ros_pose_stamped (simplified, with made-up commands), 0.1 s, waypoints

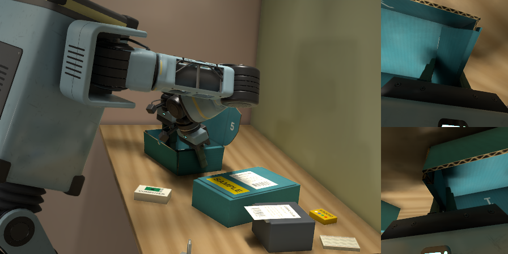R 495 -80 834, 39 -7 -92, 18 98 0, 8. L 532 134 828, 0 1 -100, 18 98 1, 43. Base. Camera -708 -1408 1444, 63 73 -27, 77 -64 7
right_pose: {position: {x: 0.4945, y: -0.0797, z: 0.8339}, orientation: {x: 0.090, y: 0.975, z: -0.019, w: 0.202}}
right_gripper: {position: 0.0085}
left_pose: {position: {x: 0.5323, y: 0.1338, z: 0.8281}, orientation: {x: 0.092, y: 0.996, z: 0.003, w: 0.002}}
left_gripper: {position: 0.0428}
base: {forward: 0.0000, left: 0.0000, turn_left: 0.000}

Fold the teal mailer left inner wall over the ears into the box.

right_pose: {position: {x: 0.4947, y: -0.0794, z: 0.8319}, orientation: {x: 0.090, y: 0.975, z: -0.019, w: 0.202}}
right_gripper: {position: 0.0000}
left_pose: {position: {x: 0.5381, y: 0.1400, z: 0.8291}, orientation: {x: 0.088, y: 0.995, z: 0.001, w: 0.046}}
left_gripper: {position: 0.0238}
base: {forward: -0.0002, left: 0.0002, turn_left: 0.000}
